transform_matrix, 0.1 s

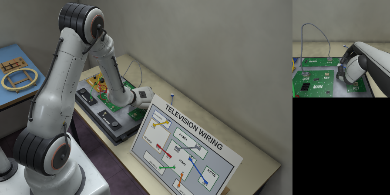R 598 283 53, 17 49 -85, 95 -32 1, 2, tips 24 49 155, 26 80 157, 9 64 90, -14 61 80, -32 59 73. Base. Camera 9 -507 967, 47 58 -67, 78 -63 0
matrix: 0.267 0.948 0.173 0.598 0.811 -0.318 0.491 0.283 0.520 0.010 -0.854 0.053; gripper: 0.002; thumb: 0.024 0.049 0.155; index: 0.026 0.080 0.157; middle: 0.009 0.064 0.090; ring: -0.014 0.061 0.080; little: -0.032 0.059 0.073
base: 0.000 0.000 0.000

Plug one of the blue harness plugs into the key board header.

matrix: 0.190 0.975 0.113 0.573 0.831 -0.221 0.510 0.308 0.523 -0.004 -0.853 0.053; gripper: 0.000; thumb: 0.025 0.054 0.153; index: 0.027 0.076 0.154; ring: -0.014 0.061 0.079; little: -0.031 0.059 0.074
